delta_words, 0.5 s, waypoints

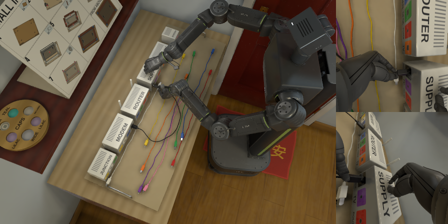R -69 1286 822, -35 93 10, -82 -26 -50, 0, tips 10 33 102, 13 51 105, 5 37 62, -8 33 55, -18 33 50. L -7 1347 758, -45 43 78, 12 -84 53, 0, tips 12 -32 105, 13 -50 106, 6 -37 62, -8 -34 55, -18 -33 50. Base. Camera 1397, 3 91 41, 100 -3 0

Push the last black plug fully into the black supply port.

R right 1 down 16 away 1 tipright 1 open 27t514471504i500500500m500500499r500500500l501500500 L left 4 up 3 away 4 tipaway 0t501488495i502515495m500500495r500500497l500500498 B500500500
